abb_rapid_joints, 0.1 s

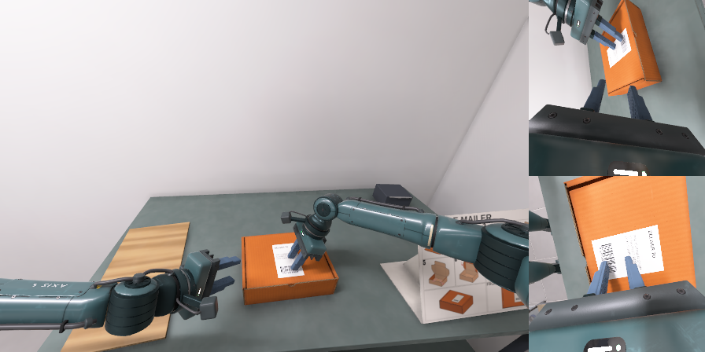R joints 75 31 -93 81 97 -64 -53, 501 -79 96, -6 37 -93, 99 14 -1, 29. L joints 75 59 -108 135 4 -40 -10, 409 85 177, 63 -57 -53, -45 29 -85, 40. Torso joints 492. Base. Head 1 30. Camera 120 1 605, 87 1 -50, 2 -100 0
T_ROB_R: MoveAbsJ [75.1,31.1,-92.6,81.1,96.7,-64.3,-52.6], vmax, fine, tool0;
T_ROB_R: g_MoveTo 29.2;
T_ROB_L: MoveAbsJ [75.0,58.7,-108.0,135.5,3.7,-40.1,-10.4], vmax, fine, tool0;
T_ROB_L: g_MoveTo 40.3;
Set_torso [491.9];
Set_base [0.0,0.0,0.0];
Set_head [1.0,29.9];

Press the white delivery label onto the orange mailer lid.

T_ROB_R: MoveAbsJ [75.3,26.2,-90.8,71.5,98.7,-66.9,-57.5], vmax, fine, tool0;
T_ROB_L: MoveAbsJ [75.1,58.7,-108.1,135.4,3.8,-39.9,-10.4], vmax, fine, tool0;
